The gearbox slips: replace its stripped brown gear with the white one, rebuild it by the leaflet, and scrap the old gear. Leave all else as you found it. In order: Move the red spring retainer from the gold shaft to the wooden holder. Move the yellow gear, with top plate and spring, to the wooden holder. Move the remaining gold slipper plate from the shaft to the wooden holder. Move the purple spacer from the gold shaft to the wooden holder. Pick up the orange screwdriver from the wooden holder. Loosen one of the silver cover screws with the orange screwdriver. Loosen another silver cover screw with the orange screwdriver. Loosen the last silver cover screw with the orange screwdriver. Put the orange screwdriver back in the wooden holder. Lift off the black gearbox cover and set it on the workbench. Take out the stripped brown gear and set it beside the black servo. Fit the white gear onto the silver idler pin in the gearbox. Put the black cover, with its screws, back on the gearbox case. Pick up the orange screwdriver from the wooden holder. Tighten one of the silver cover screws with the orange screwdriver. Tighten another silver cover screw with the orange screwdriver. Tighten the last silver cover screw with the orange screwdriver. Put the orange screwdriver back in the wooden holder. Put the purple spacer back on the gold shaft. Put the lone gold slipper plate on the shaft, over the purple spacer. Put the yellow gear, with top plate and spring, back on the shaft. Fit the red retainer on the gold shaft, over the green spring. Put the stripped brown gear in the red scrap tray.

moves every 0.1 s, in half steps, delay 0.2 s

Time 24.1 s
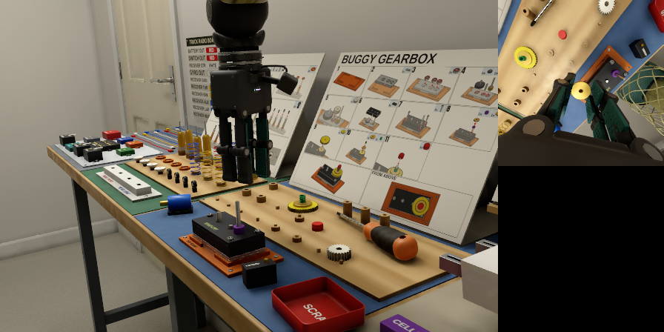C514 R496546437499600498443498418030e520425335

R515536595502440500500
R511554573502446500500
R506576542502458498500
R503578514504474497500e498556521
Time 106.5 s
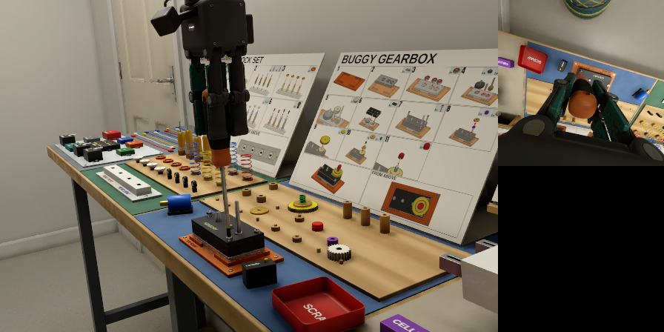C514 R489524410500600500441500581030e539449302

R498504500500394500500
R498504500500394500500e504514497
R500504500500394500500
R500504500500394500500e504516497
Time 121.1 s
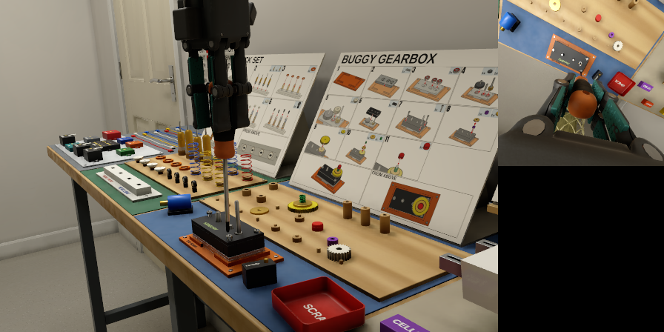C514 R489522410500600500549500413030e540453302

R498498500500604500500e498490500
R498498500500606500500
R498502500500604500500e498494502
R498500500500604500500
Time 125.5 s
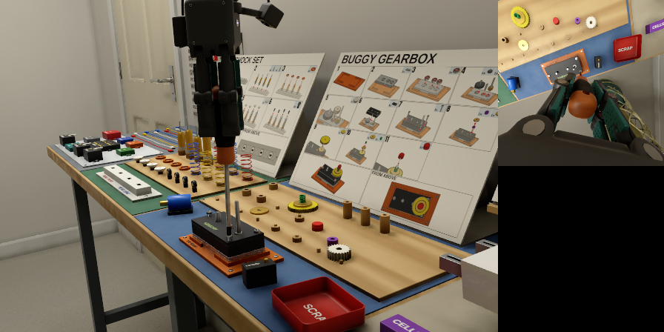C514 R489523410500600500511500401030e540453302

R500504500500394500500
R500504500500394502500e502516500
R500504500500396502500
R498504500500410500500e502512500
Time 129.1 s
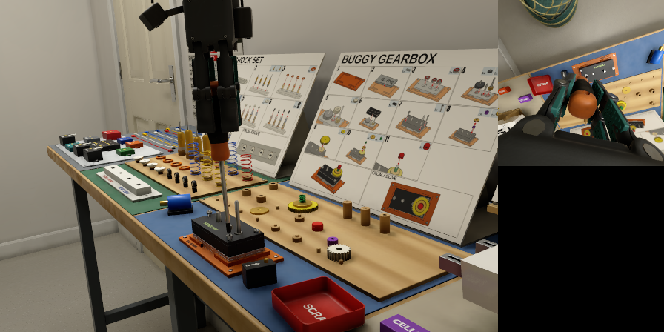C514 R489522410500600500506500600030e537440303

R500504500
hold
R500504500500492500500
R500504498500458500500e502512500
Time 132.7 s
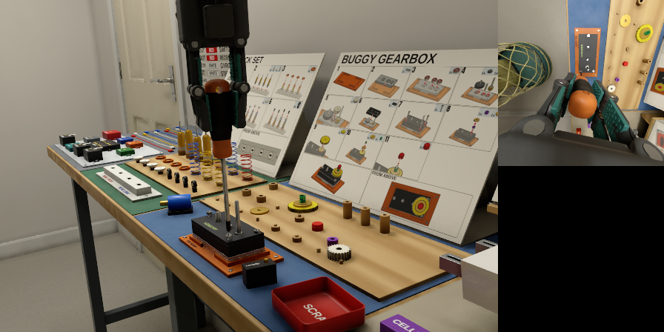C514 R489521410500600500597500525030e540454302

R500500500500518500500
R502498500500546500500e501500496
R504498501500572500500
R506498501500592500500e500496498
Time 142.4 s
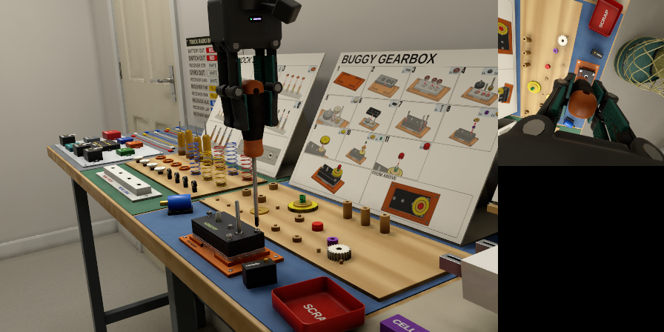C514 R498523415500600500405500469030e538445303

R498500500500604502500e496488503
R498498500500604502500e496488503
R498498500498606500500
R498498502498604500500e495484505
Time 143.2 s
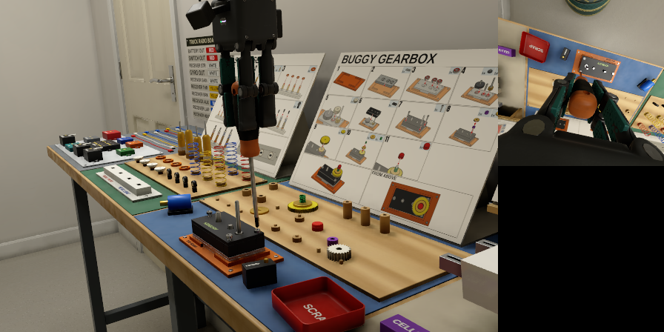C514 R498523416500600500459500591030e537440304

R498504500500550500500
R498512500
R500512500500504500500
hold
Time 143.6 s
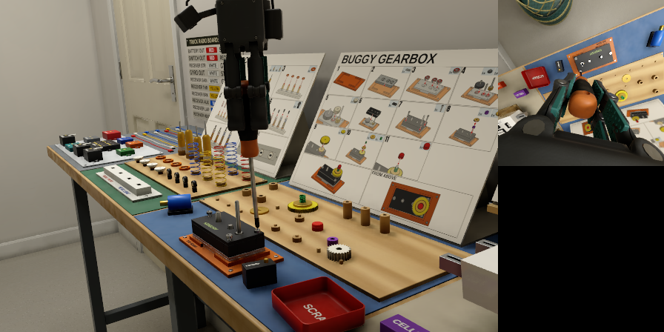C514 R498523416500600500514500599030e536438305

hold
R500504500500500500500
hold
R500504500500472500500e502510502
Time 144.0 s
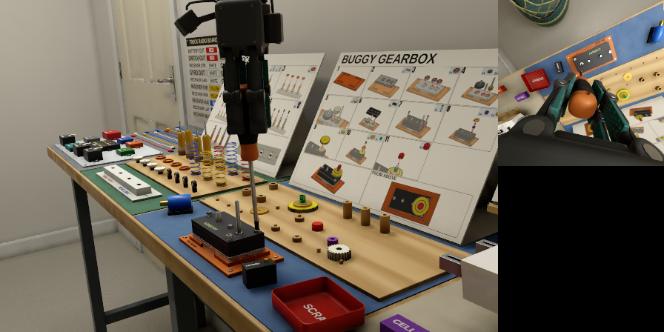C514 R498524416500600500516500599030e536438305

R498504498500430500500e505516497
R500504498500404500500e505518497
R500504498500396500500e505520497
R500504498500394500500
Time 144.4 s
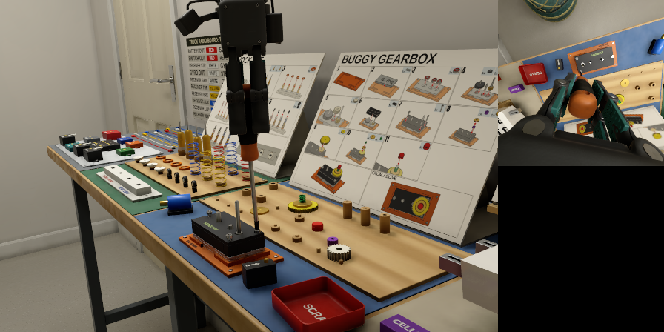C514 R498524416500600500493500600030e536439305

R500504498500394498500e505518497
R500504498500392498500
R502504498500394500500e504518499
R502504498500394500500
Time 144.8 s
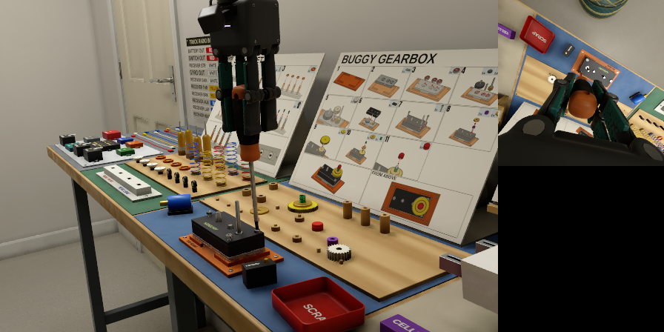C514 R498524415500600500419500559030e538443304

R502504500500394500500e504518499
R500504500500394498500
R500504500500394498500e504518499
R502504500500392500500
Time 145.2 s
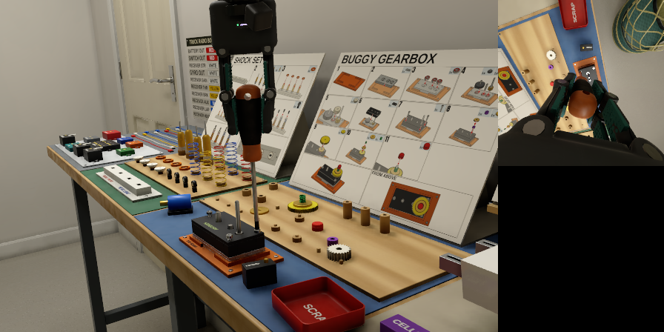C514 R498524415500600500400500494030e538445303

R502504500500394500500e504516497
R502504500500394500500
R500504502500394500500e502516502
R500504502500394498500
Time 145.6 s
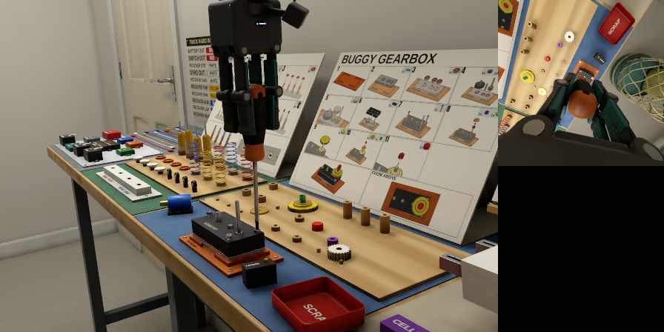C514 R499524415500600500441500420030e539448303

R498504502500394498500e502514502
R500504502500394500500
R500504502500394500500e502516502
R500504500500394500500
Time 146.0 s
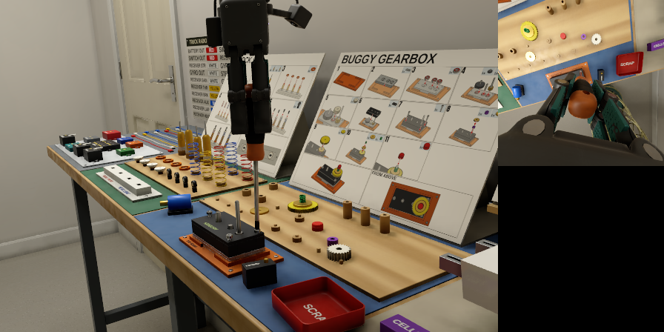C514 R499524415500600500505500400030e539450303

R498504500500396500500e502512500
R498504500500394500500e502518502
R498504500500406500500
R498504500500424500500
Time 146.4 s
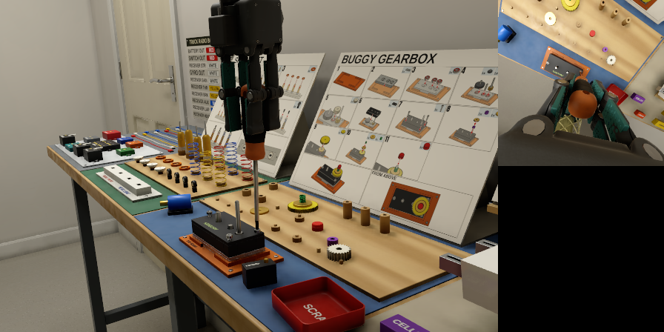C514 R499524416500600500574500432030e539452303

R498498500500450500500e500502500
R498490500
R500486500498520500500
R500490500498568500500e498492502
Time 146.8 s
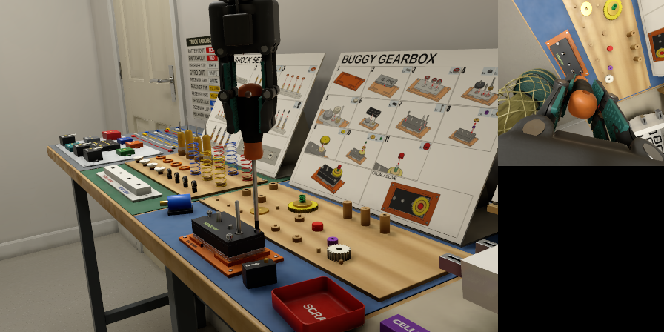C514 R499524416500600500599500483030e540453303

R500496500500596500500e500498500
R500500500500604500500
R500498498500602500500e498490500
R498498498500602500500
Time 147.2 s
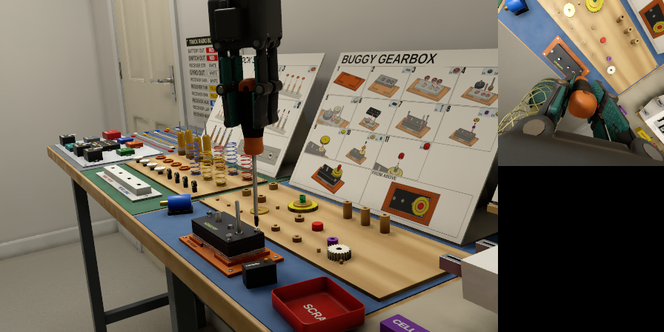C514 R499522416500600500583500444030e540452303

R500500498500604500500e499490496
R500498498500604500500
R498498498500604500500e498490500
R498498498500604500500
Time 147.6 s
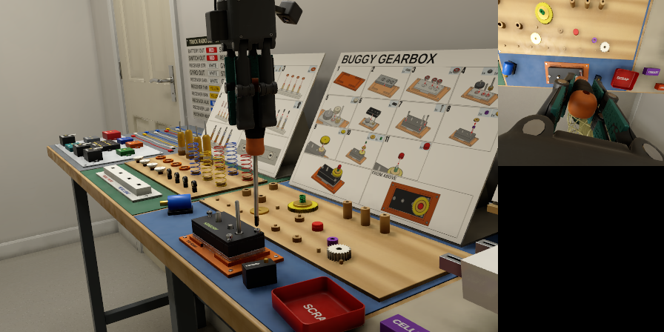C514 R499522415500600500510500401030e539449303

R498502498500604500500e498492500
R498500500500602502500
R498498500500604502500e498490500
R498498500500604500500e498490500
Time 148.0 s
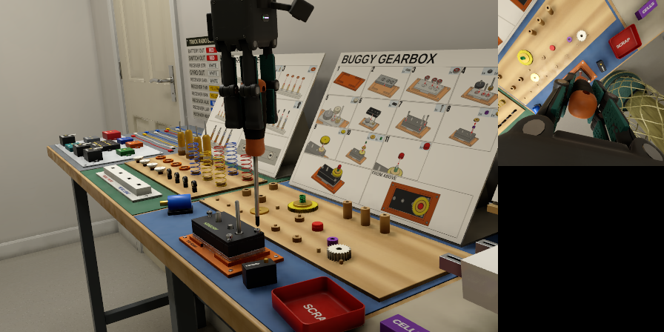C514 R499522415500600500446500416030e539447303

R496500499498606500500
R496500501498604500500e496486503
R498498502500604500500e498490500
R498500500500604500500
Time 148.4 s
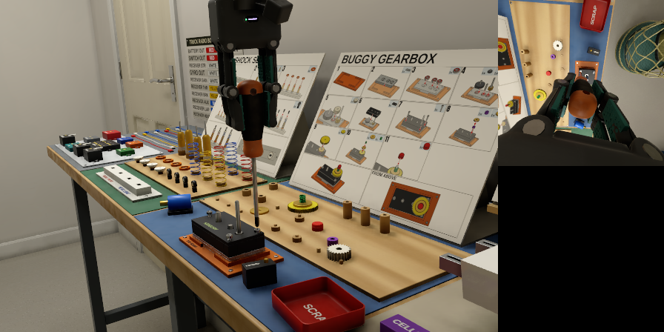C514 R498522415500600500401500488030e538443303

R498498500500602500500e496488503
R498498500500604500500
R498500502500604500500e496488503
R498498502500604502500
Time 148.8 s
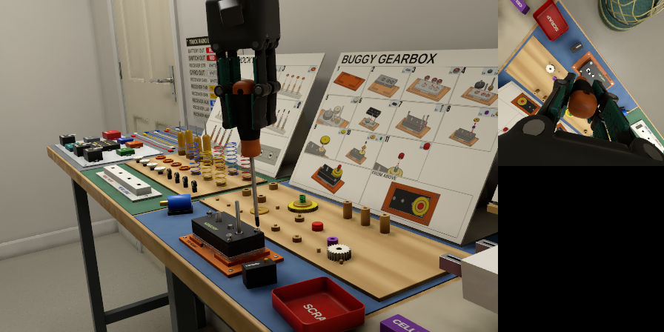C514 R498522415500600500421500561030e537440304

R498500502500604502500e495484503
R498498502500592500500
R498498502500576500500e496488503
R500502500500548500500
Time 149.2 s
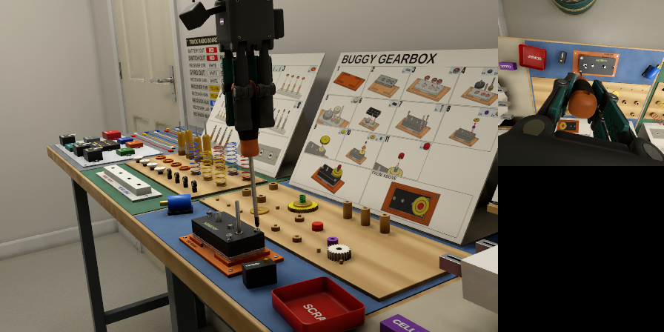C514 R498523416500600500486500599030e536437305

R500512498500520500500
R500514500500504500500
hold
hold
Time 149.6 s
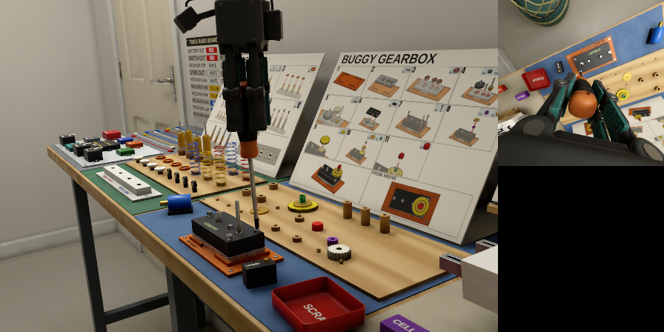C514 R498524416500600500515500599030e536436305

R500504500500492500500
R500504498500456500500e504514497
R500504498500418500500
R500504498500398500500e507520494
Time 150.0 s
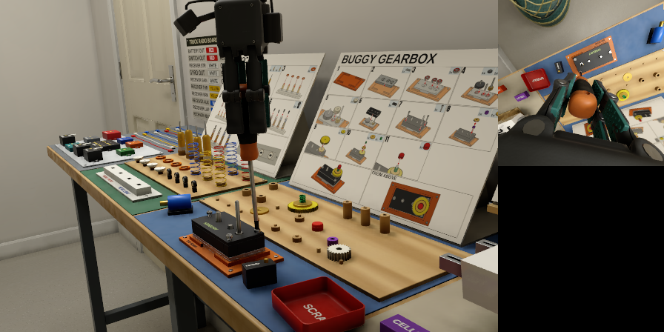C514 R498524416500600500514500599030e536436305

R500504498500394500500e507522496
R500504498500394500500
R500504498500394500500e505518497
R500504498500394498500
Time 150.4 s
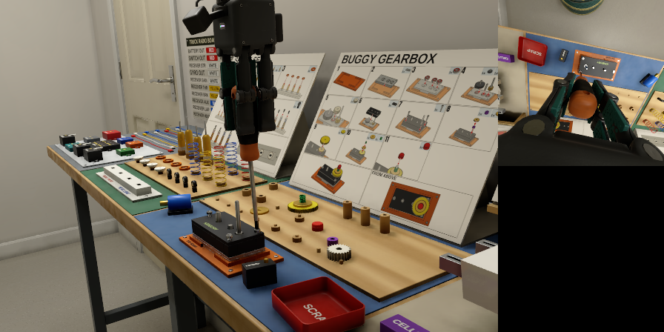C514 R498524415500600500449500586030e537440304

R502504500500394500500e505520497
R502504500500392500500
R502504500500394500500e504520499
R500504500500394500500
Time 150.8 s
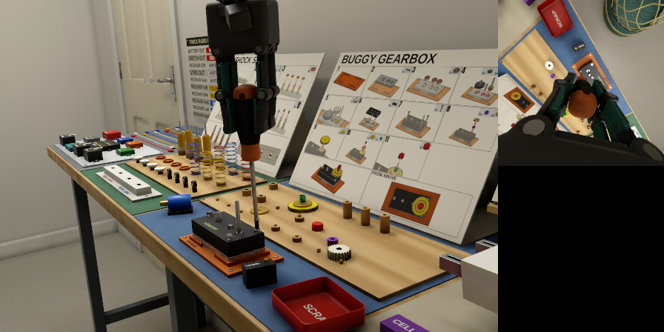C514 R498524415500600500401500516030e538443304

R500504500500394500500e505518495
R500504500500394500500
R502504500500394500500e505518495
R500504502500394500500
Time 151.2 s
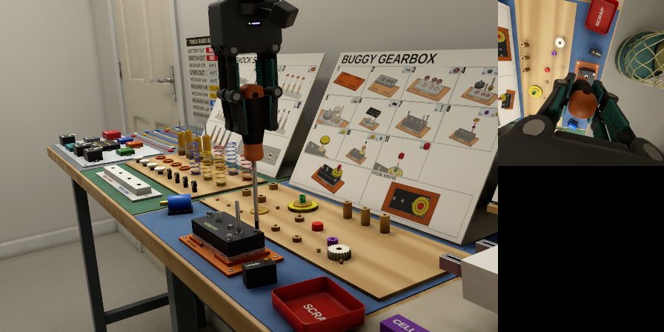C514 R499524415500600500413500450030e538446303

R500504502500394500500e504514497
R500504502500392500500e504514497
R500504502500392500500e504514497
R498504502500394500500e502516502
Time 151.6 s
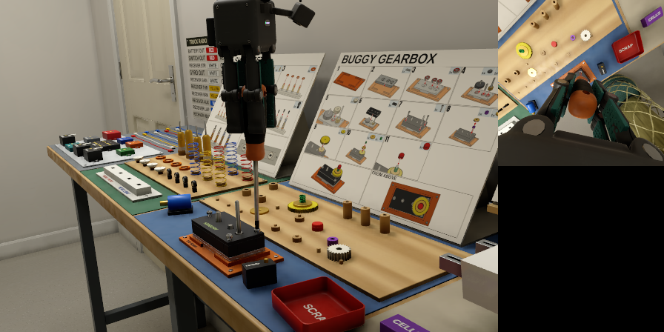C514 R499524415500600500473500404030e539448303

R498504502500394500500
R498504500500394500500e502512500
R498504500500394500500
R498504500500396500500e502516502
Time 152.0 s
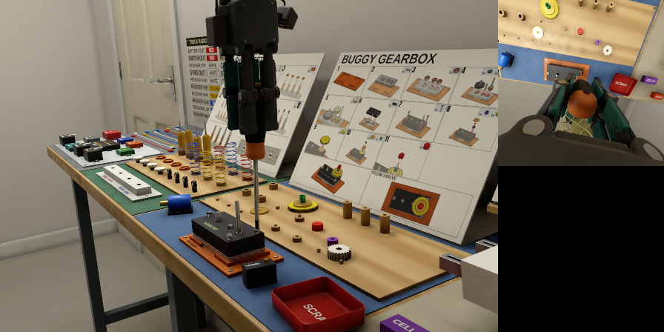C514 R499524416500600500558500418030e539451303

R498504500500412500500
R498504500500434500500
R498496500498462500500
R498488500498492500500e499500504
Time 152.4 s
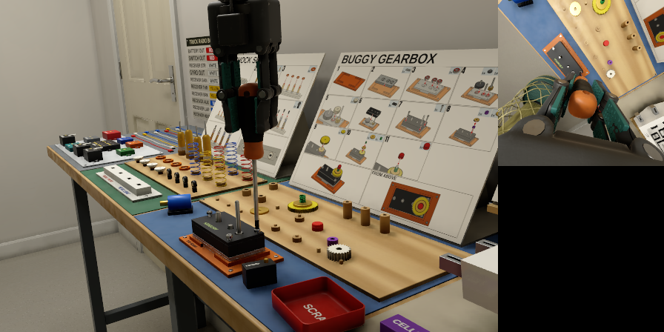C514 R499524416500600501596500473030e540452303

R500486500500540500500e500496498
R500492500500582500500e500492498
R500496498500600500500e498490500
R500500500500602500500
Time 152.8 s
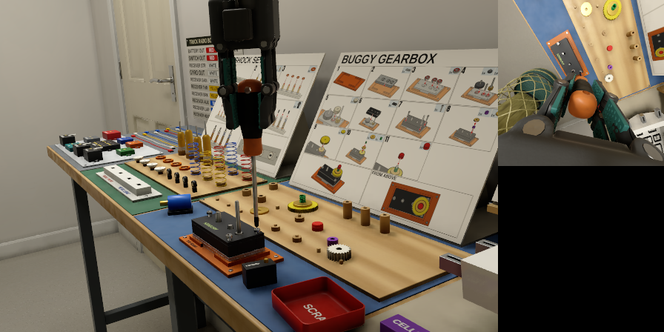C514 R499522416500600500596500471030e539452303

R500500500500604500500e498490500
R500498498500604500500
R500498498500604500500e499490496
R500498498500604500500
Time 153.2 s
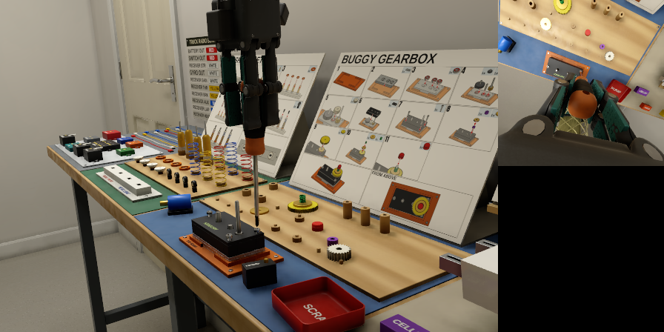C514 R499522416500600500549500413030e539450303

R498500498500604502500e498492500
R498500498500604502500e498492500
R498500498500606500500e498490500
R498498498500604500500
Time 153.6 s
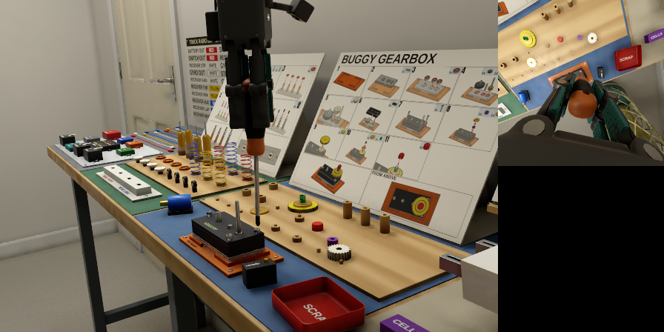C514 R499522415500600500465500406030e539447303

R498498500498604500500e496486503
R496498501498604500500e498494502
R496500501500604500500
R498500500500604500500e496484501
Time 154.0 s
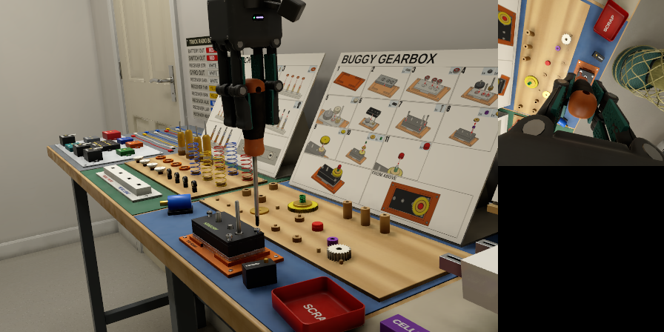C514 R499522415500600500409500458030e538444303

R498498500500606500500
R498498500500604500500e496486501
R498498500500604500500
R498500502500604502500e496486503
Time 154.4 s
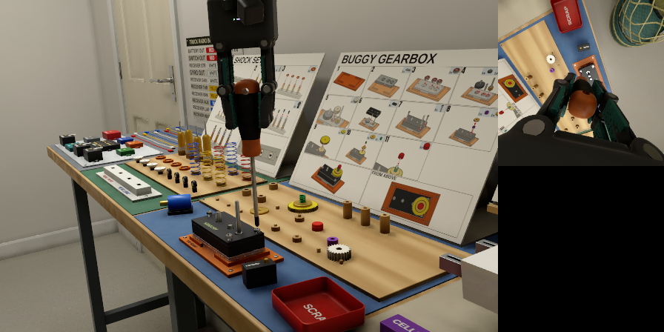C514 R498522415500600500403500525030e537441304

R496498503500604502500e496488503
R496500503500604500500e495486505
R498500502500600500500
R500498502500586500500e495484503
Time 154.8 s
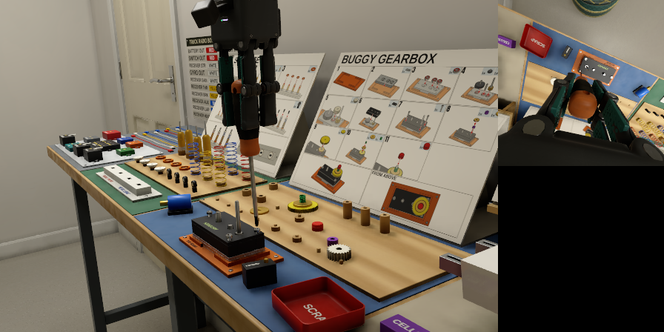C514 R498522415500600500449500586030e536438304

R500500500500566500500
R500506500500538500500
R500512500
R498510500
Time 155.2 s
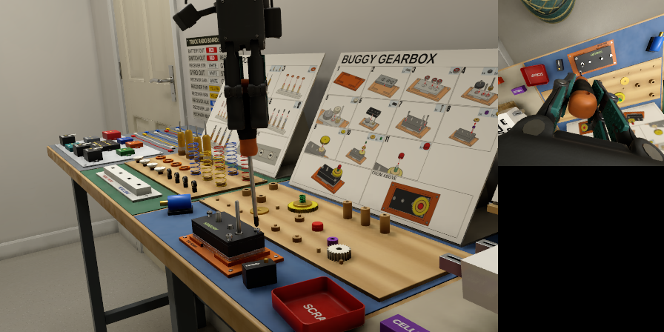C514 R498522416500600500510500599030e535435305

R498504500500500500500
hold
R500504500
R500504500500492500500e504512499
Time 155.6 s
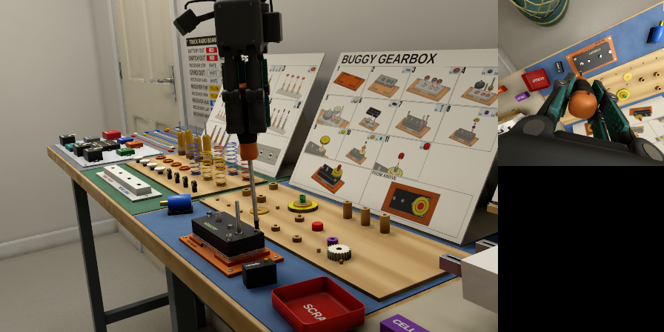C514 R498524416500600500516500599030e535434306

R500504500500456500500e507518494
R500504498500418500500
R500504498500398500500e507520494
R500504498500394500500
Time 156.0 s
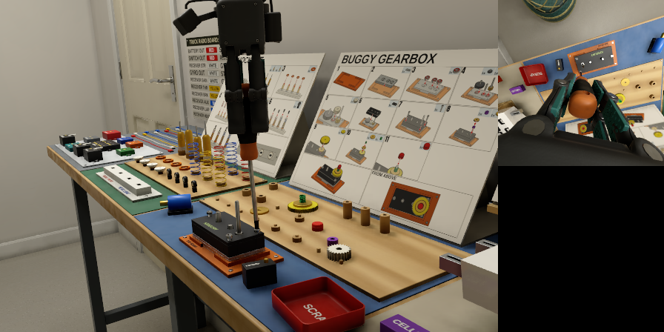C514 R498524416500600500494500600030e535436305

R500504498500394500500e505518497
R500504498500394500500e507522494
R500504498500394500500
R502504500500392500500e505520497
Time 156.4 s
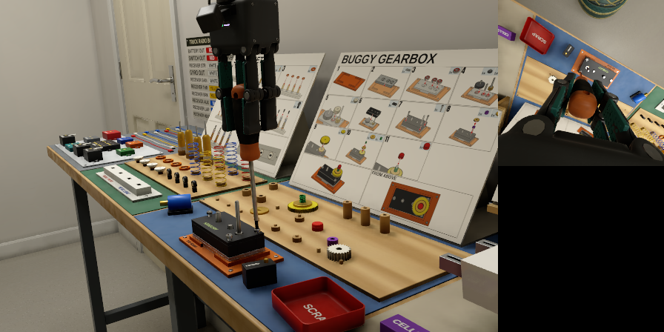C514 R498524415500600500427500568030e537439304

R502504500500394500500
R502504500500396500500e505520497
R500504500500394498500
R500504500500392498500e504516499
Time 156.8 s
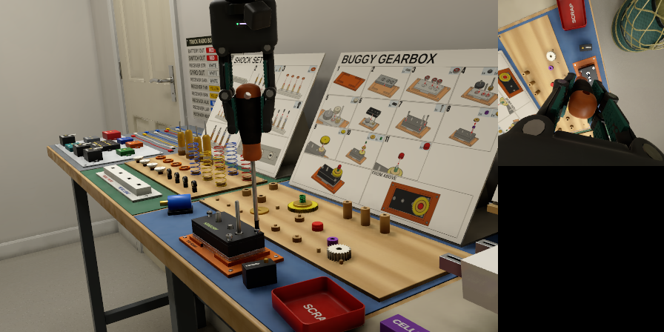C514 R498524415500600500400500497030e537443303

R502504500500394500500
R502504500500394500500e505518495
R500504500500394500500
R500504502500394500500e504518499
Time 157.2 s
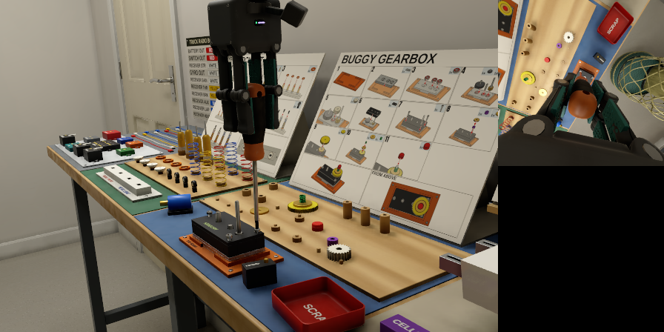C514 R499524415500600500432500427030e538445303

R500504502500392500500
R500504502500394500500e502514502
R498504502500394500500e502514502
R498504502500394500500e502516502
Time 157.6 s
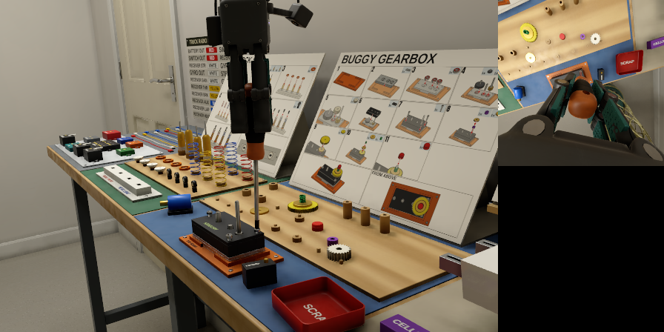C514 R499524415500600500512500401030e539449303

R498504502500392500500
R498504500500394500500e502516502
R498504500500396500500
R498504500500412500500e502512500
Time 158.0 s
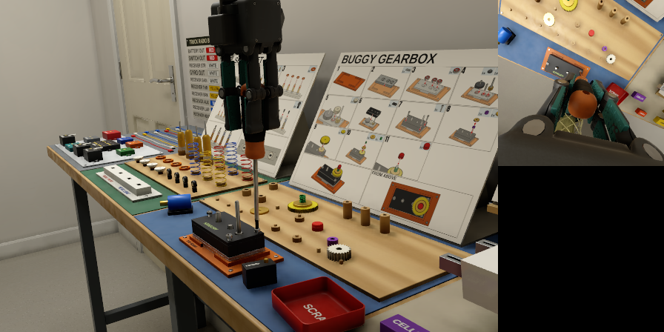C514 R499524416500600500572500431030e539450304

R498502500500432500500
R498494500500462500500
R500486500500492500500
R500486500500540500500e500494498
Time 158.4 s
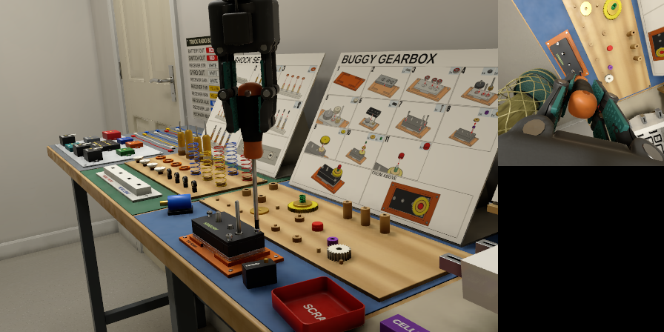C514 R499524416500600500598500482030e539452303

R500494498500582500500e500494498
R500500498500600500500
R500500500500604500500e498490500
R500498500500602500500
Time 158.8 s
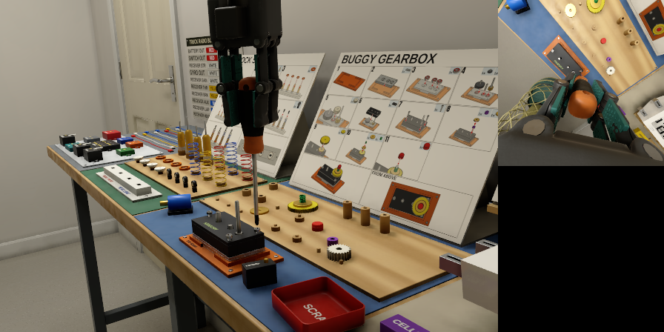C514 R499522416500600500578500438030e539450303

R500498498500604500500e498492500
R498498498500604500500
R498502498500604502500e498490500
R498498498500604502500e499490496
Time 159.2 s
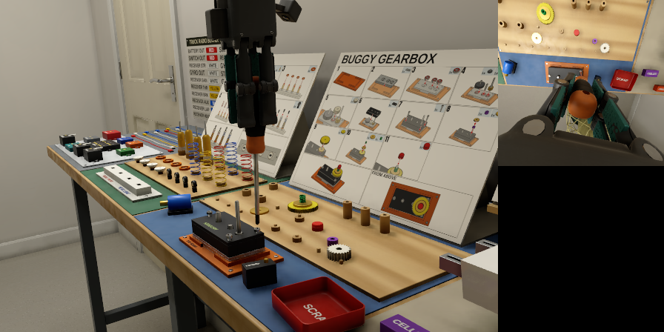C514 R499522415500600500513500401030e539448303

R500498498500604500500e498490500
R500498498498604500500
R498500498498604500500e496486503
R496500501500604500500e498492500
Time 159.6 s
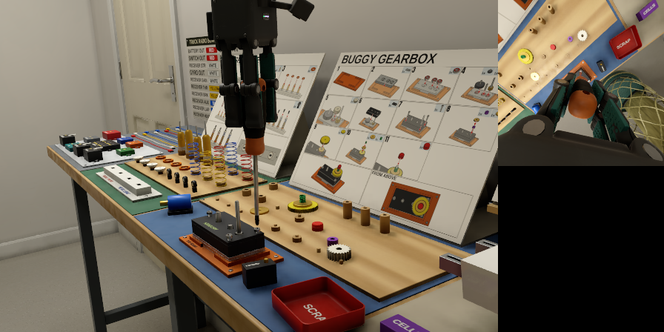C514 R499522415500600500439500420030e538445303

R496500501500604500500
R498498500500604500500e496484501
R498498500500604500500
R498500500500606500500e498488498
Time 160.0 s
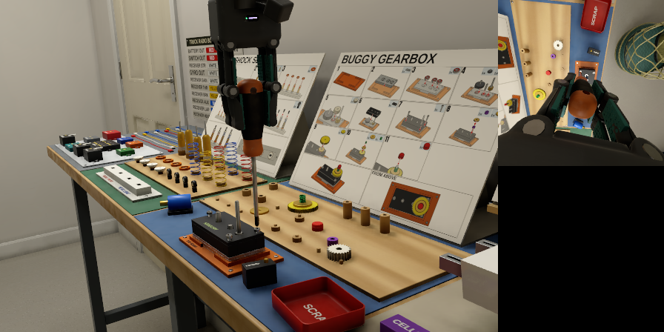C514 R498522415500600500401500486030e537442303

R498498500500604500500
R496498501500602502500e496486501
R496498503500604500500e496486503
R498500502500604500500
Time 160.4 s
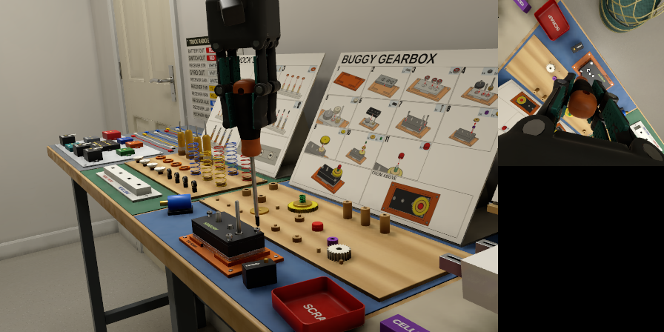C514 R498522415500600500420500560030e536438304

R498498502500604500500e493480506
R498498502500602502500
R500500500500586500500e495488503
R500500500500566500500
